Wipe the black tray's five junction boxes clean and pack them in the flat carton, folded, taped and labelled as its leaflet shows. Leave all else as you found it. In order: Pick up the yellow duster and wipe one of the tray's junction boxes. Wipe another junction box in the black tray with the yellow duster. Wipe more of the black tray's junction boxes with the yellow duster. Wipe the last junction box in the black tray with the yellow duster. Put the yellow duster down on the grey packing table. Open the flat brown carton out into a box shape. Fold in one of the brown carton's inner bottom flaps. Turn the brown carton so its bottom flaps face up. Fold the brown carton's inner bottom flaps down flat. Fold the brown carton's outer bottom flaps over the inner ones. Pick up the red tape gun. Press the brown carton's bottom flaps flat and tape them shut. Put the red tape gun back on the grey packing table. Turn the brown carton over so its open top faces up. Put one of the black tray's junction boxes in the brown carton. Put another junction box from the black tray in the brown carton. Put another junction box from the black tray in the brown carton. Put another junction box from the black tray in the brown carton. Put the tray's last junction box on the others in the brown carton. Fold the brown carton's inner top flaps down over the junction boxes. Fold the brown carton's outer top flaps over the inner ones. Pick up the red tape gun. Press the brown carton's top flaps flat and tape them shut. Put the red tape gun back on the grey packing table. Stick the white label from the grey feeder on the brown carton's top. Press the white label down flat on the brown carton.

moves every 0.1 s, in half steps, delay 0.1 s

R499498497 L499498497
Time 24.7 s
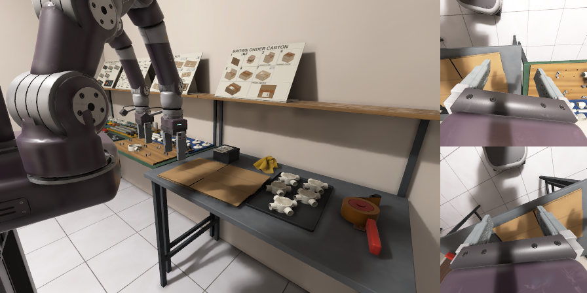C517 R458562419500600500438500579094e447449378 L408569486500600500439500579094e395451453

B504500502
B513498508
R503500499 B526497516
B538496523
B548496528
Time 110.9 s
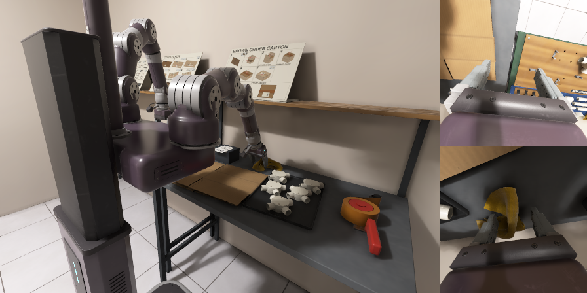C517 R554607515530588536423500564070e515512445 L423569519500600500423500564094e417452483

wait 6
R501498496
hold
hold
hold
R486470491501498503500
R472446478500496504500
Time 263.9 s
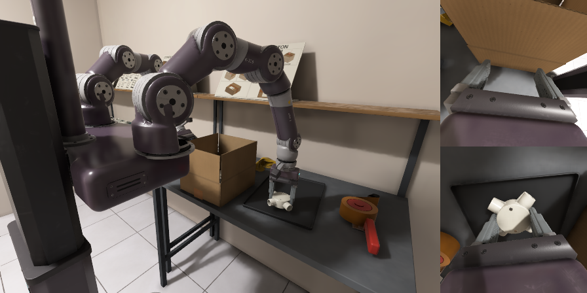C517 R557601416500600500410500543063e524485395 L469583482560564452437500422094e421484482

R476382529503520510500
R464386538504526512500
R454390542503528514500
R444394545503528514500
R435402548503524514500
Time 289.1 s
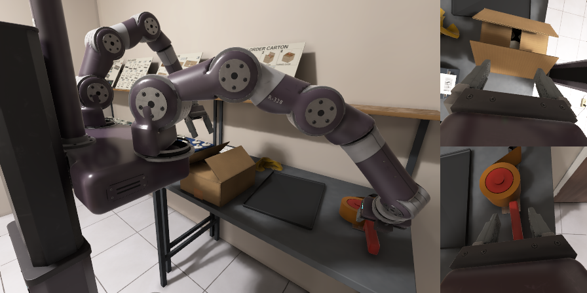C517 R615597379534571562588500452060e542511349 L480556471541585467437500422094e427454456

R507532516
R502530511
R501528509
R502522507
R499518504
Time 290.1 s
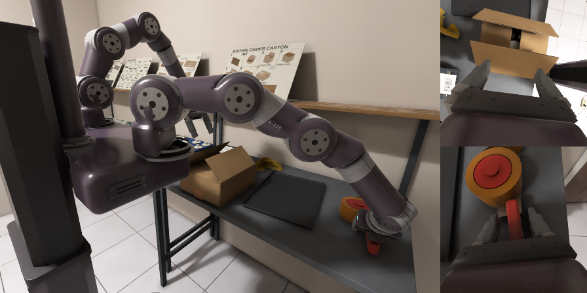C517 R617608384534571562588500452060e543525351 L480557471541585467437500422094e427454456

hold
R498496499500500500460
R498496499500500500460
R496498499500500500460
R496498499500500500490
R496498500500500500490
R496498500500500500490
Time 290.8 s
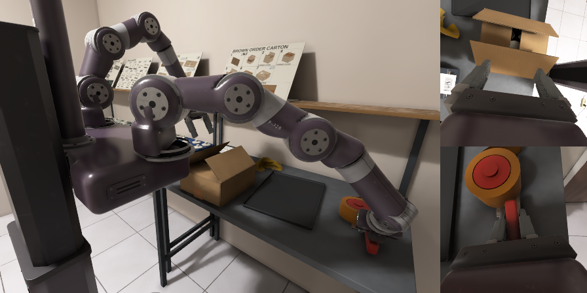C517 R617608384534571562588500452026e543525351 L480557471541585467437500422094e427454456

hold
hold
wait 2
R493474497 L520492488491484496500
R487448495501500503500 L545484479481466495500
R480424497505506510500 L561476470472452494500
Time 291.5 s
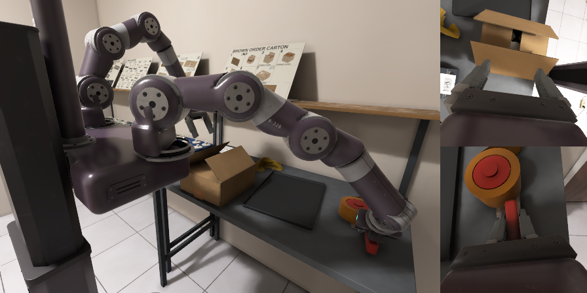C517 R616607384534571561588500452027e543522351 L482556470543584466441499420094e427454456

R465418502508516518500 L569470466467442492500
R458418514509524527500 L570468467462438492500
R452426529509530533500 L566470472458438492500
R449434543509534538500 L562472479458438492500
R445438549511538538500 L556472483458440492500
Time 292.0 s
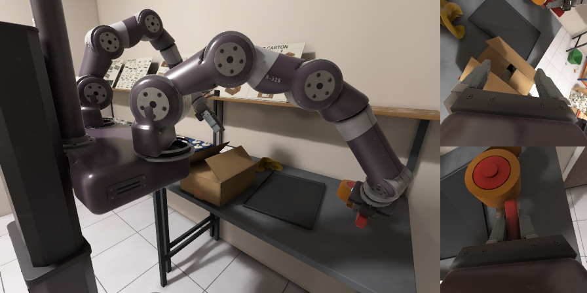C517 R607589386531575558576518437026e540497354 L501549462564571470486472405094e431454451

R441440554509538538500 L549474484455440494500
R436442555510536536500 L544476487455440495500
R436442561509530531500 L538478489455442495500
R436442567511524528500 L531482491455442495500
R438442573510518523500 L526486495455442495500
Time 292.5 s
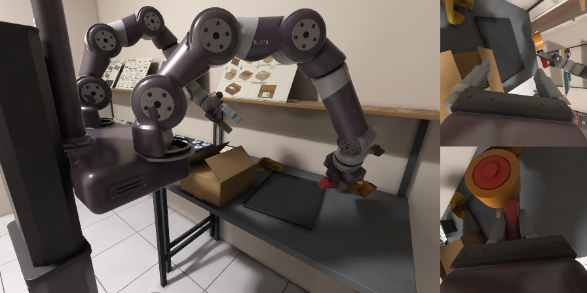C517 R592576400523581553540542418026e533476364 L515543458579558484532437430094e434453445

R442444574512514520500 L520488497452444497500
R441446576512508518500 L514492497452444497500
R439446575513506516500 L510496497452444497500
R437446574511504515500 L503500497452444497500
R435446574512502513500 L497502497455444495500
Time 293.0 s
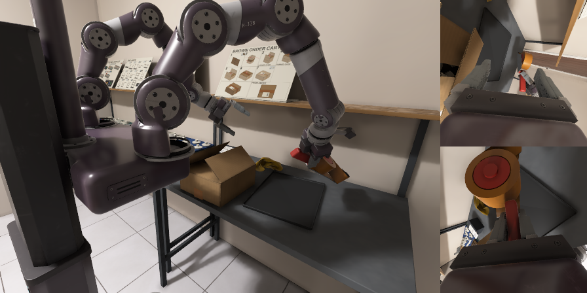C517 R575563419514581557520554418026e524463373 L521541457585553503553416487094e436453438

R433448573512500513500 L490506498455444495500
R432448572512498513500 L486508497454444497500
R429448569512498513500 L484512496455444495500
R425448566513498516500 L479514494455444495500
R422448562512498518500 L471516493455444495500
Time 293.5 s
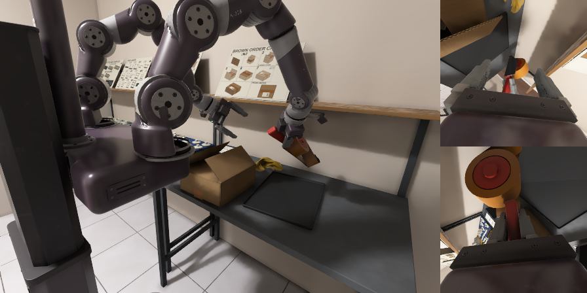C517 R558551438503577563511563423026e514455380 L519543457580556523540423550094e437453432

R420448557511500517500 L467520492455444495500
R416446551510502519500 L464522488457442494500
R413446548510502523500 L458522486459442495500
R413446544510504525500 L453522482459442495500
R412444539509508527500 L452524479460440493500
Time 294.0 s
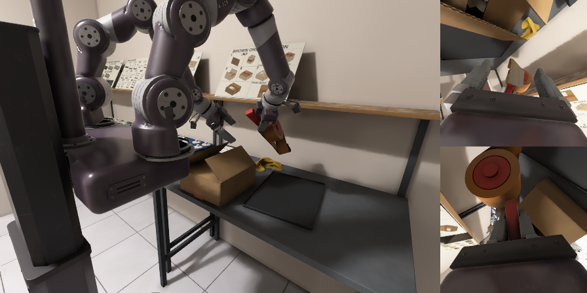C517 R536539452490572569497569428026e503448384 L511549454567565537498452588094e438452426

R410442534509510531500 L448526478462438494500
R408442529509512533500 L445526475462438494500
R412442524505514536500 L442526471464438493500
R416442517505516536500 L441524469466438493500
R427448513504514534500 L447520471472446496500
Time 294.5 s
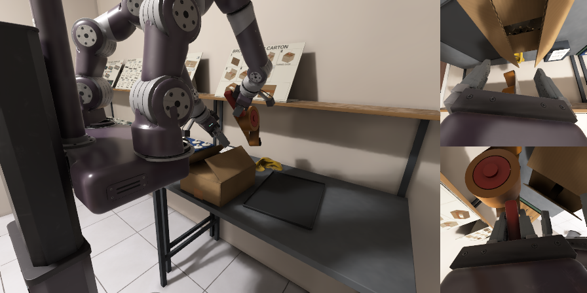C517 R512526461477564573468566432026e492441382 L497556448548576545445486582094e438451420

R440458507504510527500 L458516475480460497500
R464472503504506517500 L477510487489478500500
L491502496496492500500
hold
L498498499
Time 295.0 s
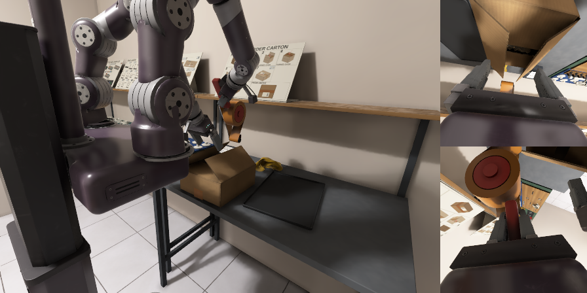C517 R500518462471557576449559437026e486438379 L489560443536582545421500562094e438450417

hold
hold
R496494499503500497500
R497494501
hold
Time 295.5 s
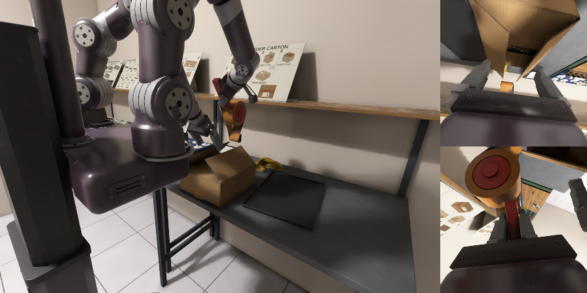C517 R500518462471557577450559437026e485438379 L489560443536582545422500562094e438450417

hold
hold
hold
L498516506
L499534513
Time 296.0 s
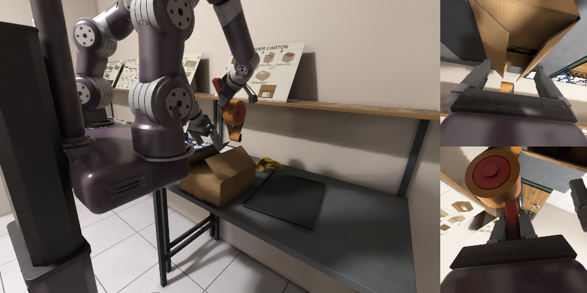C517 R500518463471557577450559437026e485438379 L489560443536582545422500562094e438450417

L499540508500498500500
L497540501
L496542499
L496542499
L498542499
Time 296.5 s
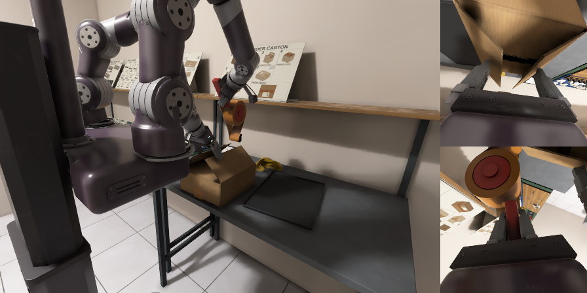C517 R500518463471557577450559437026e485438379 L489572445535582545421500561094e445458418

L498542499
L498538499
L496536499
L496530499
L496524499
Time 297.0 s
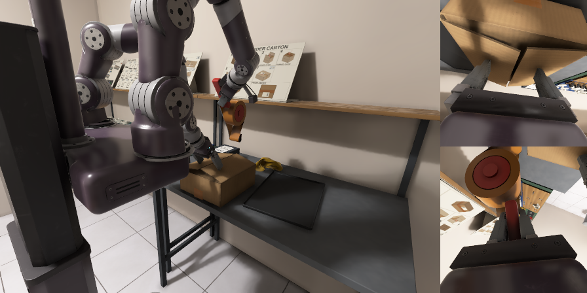C517 R500518463471557577450559437026e486438379 L489582445535582545421500561093e450467418

L496518499
L496514499
L496510500
hold
hold
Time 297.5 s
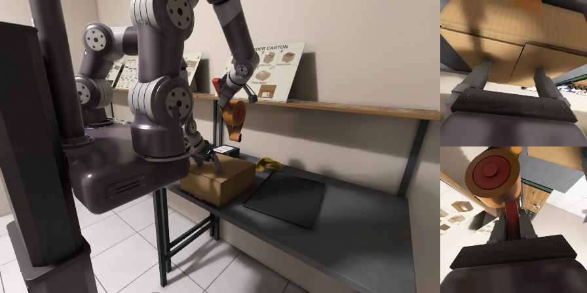C517 R500518463471557577450559437026e486438379 L489585445536582546421500561093e451470418

hold
R498502506 L496508500
R498508510500502500500
R500510511500504500500 L496510500
R504510512500504500500
R520528531494502504500
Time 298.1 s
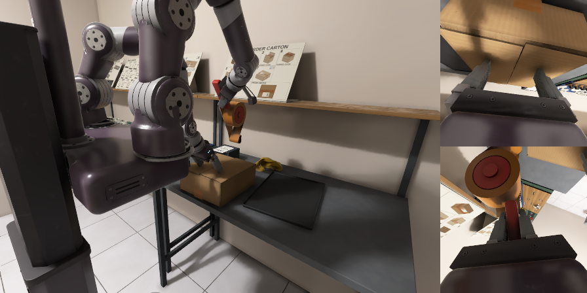C517 R500520464472557577449559437026e486439381 L489585445536581546421500561093e451470418

R540548552488500508500
R551560562484500513500
R554558566481502516500
R550554560476502519500
R543552555475502520500
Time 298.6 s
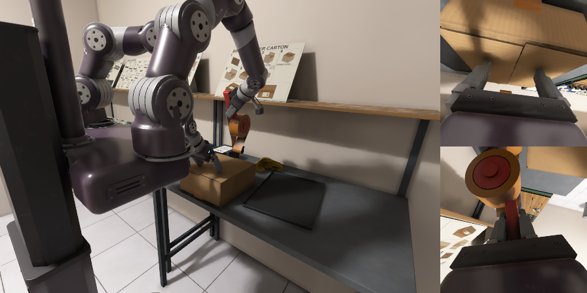C517 R510533477465564568443543430026e499451397 L489585445536582546421500561093e451470418

R539552549475502520500
R535550543478502519500
R522532526487504512500
hold
hold
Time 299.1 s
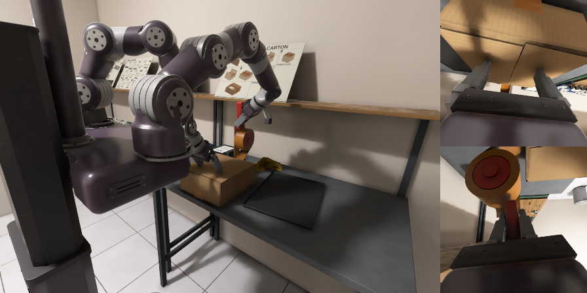C517 R520547489452571553438515423026e511472412 L489585445535582545421500561093e451470418

hold
hold
hold
R492506499500498500500
R484514496497498501500
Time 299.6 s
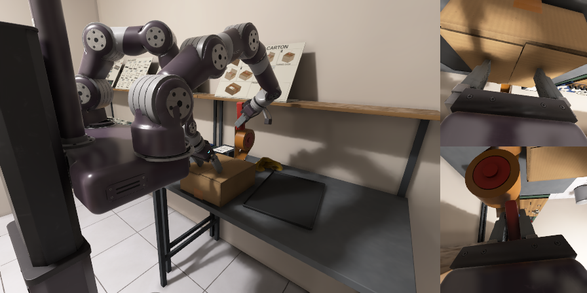C517 R520547489453570553437515424026e511471412 L489585445536581546421500561093e451470418

R485510494500500500500
R488500491
R488496487497500501500
R487496484494498504500
hold
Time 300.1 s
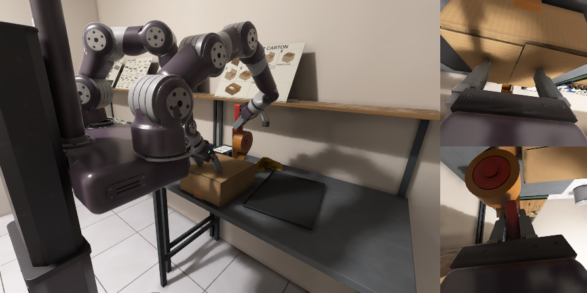C517 R517549488453571553437516424026e510470411 L489585445536581546421500561093e451470418

R491498490493500506500
hold
hold
hold
R494484493
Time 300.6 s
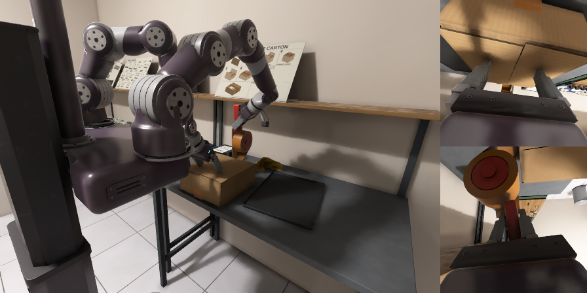C517 R517549487452570553438515423027e509470411 L489585445536582546421500561093e451470418

R491470490495498502500
R488456487497498501500
R485454483500500500500
R481456478503500497500
R476464474506500496500
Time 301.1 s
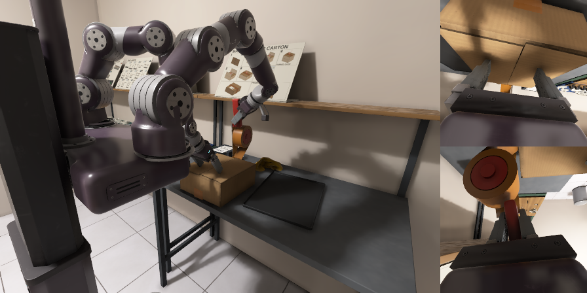C517 R515541485454570554438518424027e507463408 L489585445536582546421500561093e451470418

R471474470508500495500
R469488464512498490500
R465502459513498488500
R465512459511498489500
R478514474505498493500
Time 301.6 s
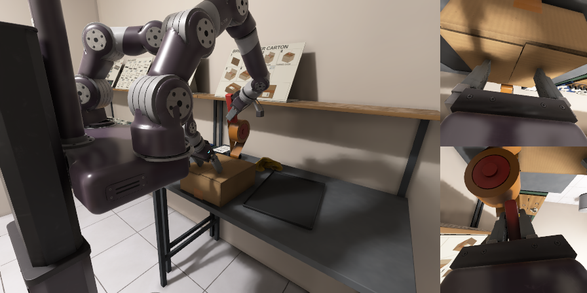C517 R509536477461567563441535427027e500452399 L489585445536581546421500561093e451470418

R489510489
R497508497494500504500
hold
R496508499
hold
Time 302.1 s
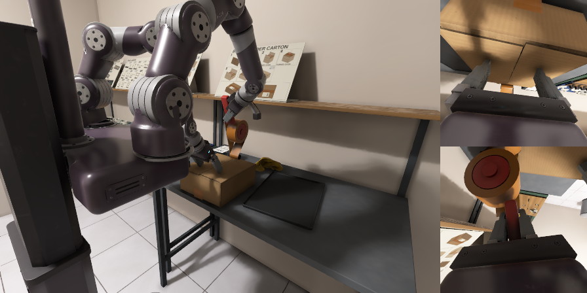C517 R506537473464565567442541429026e498450397 L489585445536581546421500561093e451471418

R493508497495500502500
R482508480498500499500
R468510462503500497500
R452512445506500496500
R445512438507498494500
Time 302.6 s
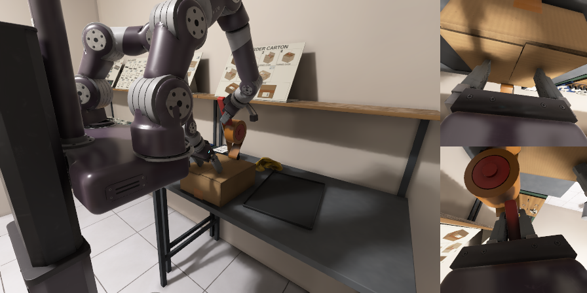C517 R502538468467563570443546432027e496448394 L489585445536581546421500561093e451470418

R443514437505498491500
R448516441505498493500 L496506500
R460514454503496497500 L495496502
R471510470500496500500 L490484505
R482506487 L476474519
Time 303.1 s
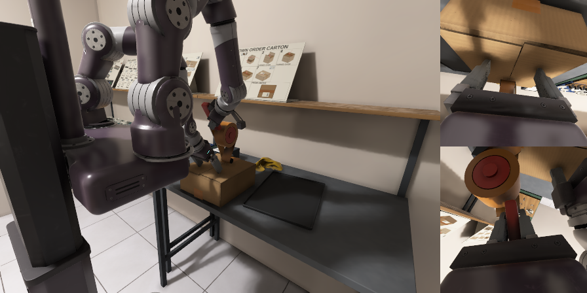C517 R490540453472558576448558437026e488445385 L489584445535582545421500561094e451470418

L457472535
R494506500 L438482549
L426492559
L422504562
L427514556
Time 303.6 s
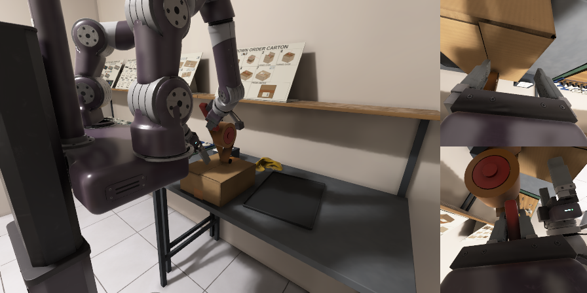C517 R489540452472558576449558437026e487445384 L474580457536582545421501562094e442464426

L448522540
L470524523
L488522510
L497516503
L498510499
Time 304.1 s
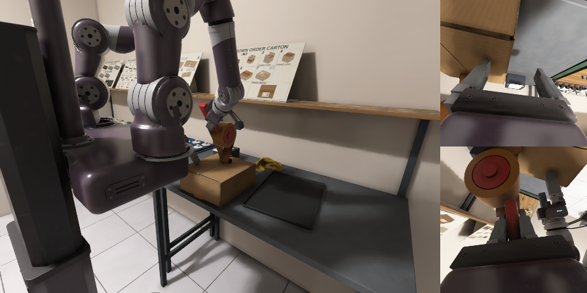C517 R489540452472558576449558437026e487445384 L465585464536582545421501562094e438468435

L497510501501500503500
hold
hold
hold
R500504500 L500508500
R502504501 L502508501 B499501500
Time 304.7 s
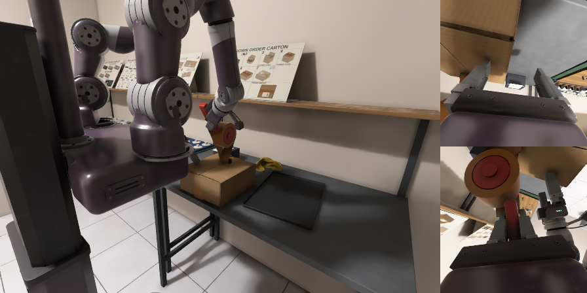C517 R489540452472558576449558437026e488445384 L465585464537582544421502562094e438469436

R504504501 L504508501 B498502500
R506506502 L506508502 B498503500
R506506500 L508508501 B497503500
R510506502 L510508502 B496504500
R512504502 L512508502 B496504500
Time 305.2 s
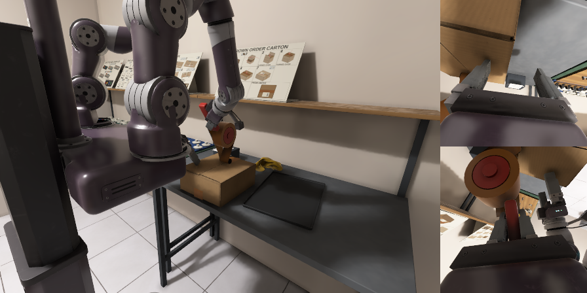C517 R489540452472558576449558436026e487445384 L465585464537582545421502562093e437469435

R512504502 L513508501 B496505500
R515506501 L516508502 B495506500
R516506502 L518508503 B494507500
R518506503 L520508503 B493507500
R520506503 L520508503 B493508500
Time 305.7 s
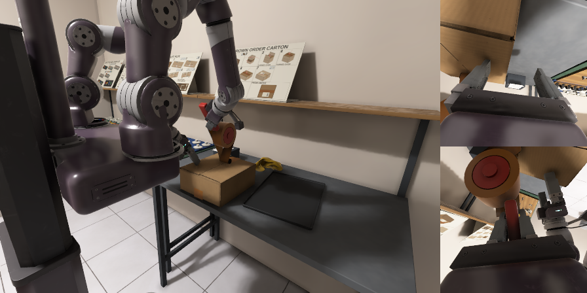C517 R489540452472559576449558436026e485445384 L465585464537582545421502562094e435469435

R523504502 L523508502 B493508500
R525506503 L525508503 B492509500
R526506504 L526508504 B491510500
R526506504 L526508504 B491510500
R528506504 L526508504 B491510500
